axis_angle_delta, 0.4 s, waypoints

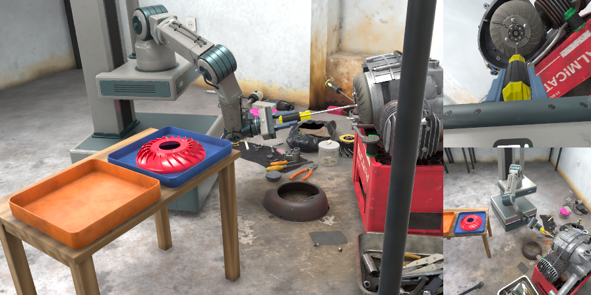R 565 -9 333, 97 13 21, 23 -73 -64, 31. Base. Camera 746 -1588 952, -25 87 -42, 97 25 -6

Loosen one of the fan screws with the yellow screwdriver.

position: 0.5 0.0 0.3; rotation: -0.14 0.99 0.08 1.2; gripper: 2.1
base: 0.0 0.0 0.0
